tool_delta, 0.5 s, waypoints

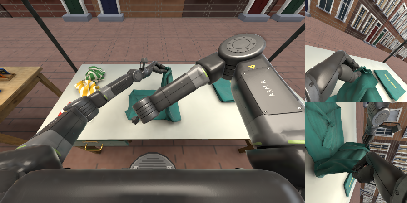R 86 427 304, 73 66 18, -25 1 97, 0, tips 14 37 125, 21 51 126, 4 53 125, -12 47 121, -28 49 109. L 84 428 567, 94 35 6, 3 9 -100, 0, tips 15 -34 124, 21 -50 125, 2 -48 126, -12 -47 122, -28 -49 109. Base. Head 0 54. Camera 1434, 0 81 58, 100 0 0

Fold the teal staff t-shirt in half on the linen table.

R506500501500500500499t505532485i499480491m501493497r500500500l500500500 L495501499500501500500t504468485i498519491m503509495r500500500l500500500 B500500500 E499500
